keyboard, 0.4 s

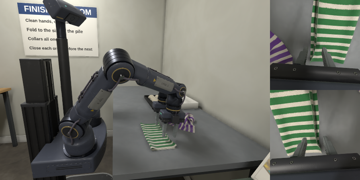R 172 365 637, -8 100 -1, 99 8 15, 44. L 153 365 765, -8 100 -1, -99 -8 -14, 37. Base. Camera 401, 0 22 97, 100 -1 0

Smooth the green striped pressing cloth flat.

R> a14 r6 i1 l4 x23 L> a14 r7 s4 i1 l3 x17
